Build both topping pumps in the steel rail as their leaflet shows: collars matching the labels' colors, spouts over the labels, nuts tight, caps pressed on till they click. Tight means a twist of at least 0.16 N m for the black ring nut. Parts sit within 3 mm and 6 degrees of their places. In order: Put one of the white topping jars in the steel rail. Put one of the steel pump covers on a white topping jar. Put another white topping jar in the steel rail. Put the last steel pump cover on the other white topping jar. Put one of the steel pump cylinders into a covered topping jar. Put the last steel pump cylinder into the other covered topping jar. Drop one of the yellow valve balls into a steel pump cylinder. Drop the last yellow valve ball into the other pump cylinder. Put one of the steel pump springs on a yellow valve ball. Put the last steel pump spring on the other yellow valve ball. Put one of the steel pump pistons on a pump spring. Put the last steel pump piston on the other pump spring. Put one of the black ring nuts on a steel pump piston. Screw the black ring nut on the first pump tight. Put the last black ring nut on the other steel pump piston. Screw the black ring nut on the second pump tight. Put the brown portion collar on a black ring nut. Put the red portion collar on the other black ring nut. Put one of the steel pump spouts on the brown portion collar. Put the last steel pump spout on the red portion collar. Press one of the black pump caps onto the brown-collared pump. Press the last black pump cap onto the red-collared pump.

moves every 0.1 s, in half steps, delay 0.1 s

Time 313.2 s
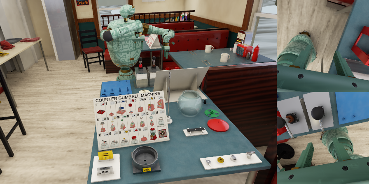C528 R497614683501600499401501489048e434573653 L567651735500600500512500401056e589601804

hold
hold
hold
hold
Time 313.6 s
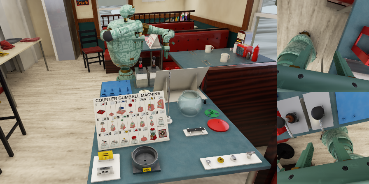C528 R497614683501600500401501488048e434573653 L567651735500600500512500401056e589601804

hold
hold
hold
hold
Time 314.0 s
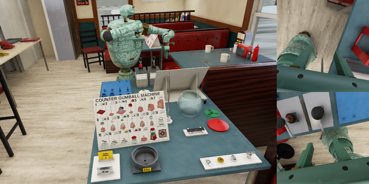C528 R497614683501600500401501488048e434573653 L567651735500600500512500401056e589601804

done
